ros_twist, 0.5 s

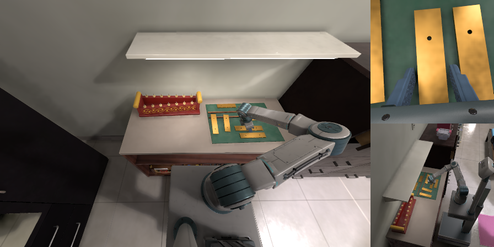R 479 -309 24, 1 -50 -87, -100 -2 0, 47. Base. Camera -5 150 774, 57 0 -82, 1 -100 0

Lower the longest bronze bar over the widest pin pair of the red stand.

twist: {linear: {x: 0.001, y: 0.000, z: 0.011}, angular: {x: 0.00, y: 0.00, z: -0.02}}
gripper: {position: 0.029}
cmd_vel: {linear: {x: 0.000, y: 0.000}, angular: {z: 0.000}}
